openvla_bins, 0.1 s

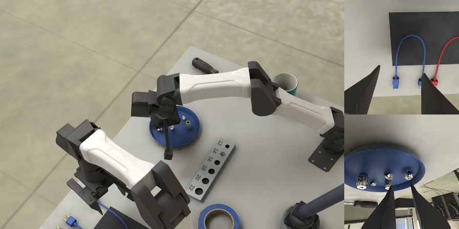R -23 33 1525, -8 5 100, -97 23 -9, 31. L -158 229 1299, 5 63 78, -71 57 -42, 75. Camera 1282, -6 -60 -80

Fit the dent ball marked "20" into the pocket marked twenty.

125 128 131 137 127 129 105 128 128 128 128 128 128 255
